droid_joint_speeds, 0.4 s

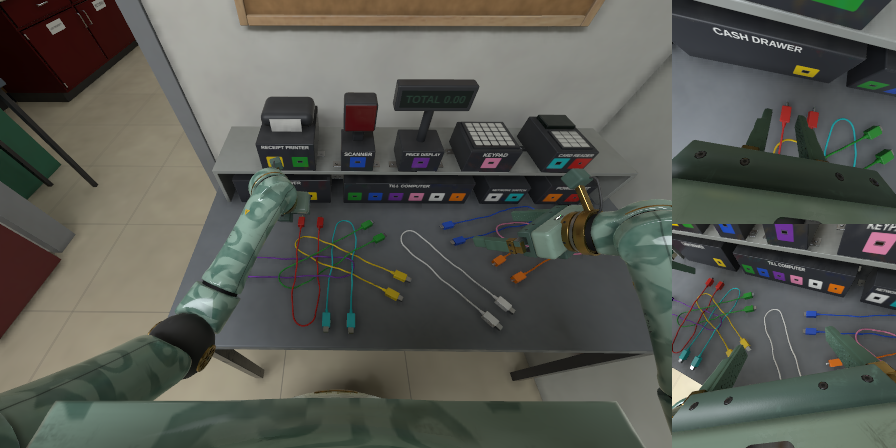R joints -3 37 16 124 87 -94 9, 428 -334 203, 58 36 -73, 53 -85 1, 110. L joints 30 0 -23 84 27 -93 48, 576 115 89, 52 -3 -85, -5 -100 0, 33. Torso joints 399. Base. Head 0 53. Camera 120 0 628, 60 0 -80, 0 -100 0

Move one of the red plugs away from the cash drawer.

[0.00, 0.00, 0.00, 0.00, 0.00, 0.00, 0.00, 0.00, 0.12, -0.05, -0.07, -0.38, -0.13, 0.27, 0.01, 0.70, 0.000, 0.000, 0.000, 0.000, 0.00, 0.00]
